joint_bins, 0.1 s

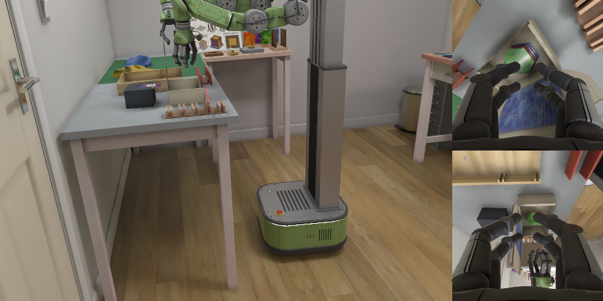R joints 3 29 55 27 147 146 -57, 626 -125 1140, -3 40 -91, -100 -8 0, 17, tips 18 -17 147, 18 16 147, -18 16 147, -18 -16 146. L joints 2 1 68 44 72 -148 -63, 557 168 1076, 3 -20 -98, 58 80 -15, 22, tips 18 19 146, 18 -19 147, -18 -19 146, -18 19 146. Torso joints 837. Base. Camera 501 1908 1357, -5 -93 -38, -100 8 -6

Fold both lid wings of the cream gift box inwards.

126 133 120 130 132 122 134 35 128 128 128 128 128 128 128 128 128 128 128 128 139 135 129 121 145 118 105 47 128 128 128 128 128 128 128 128 128 128 128 128 128 128 128 128
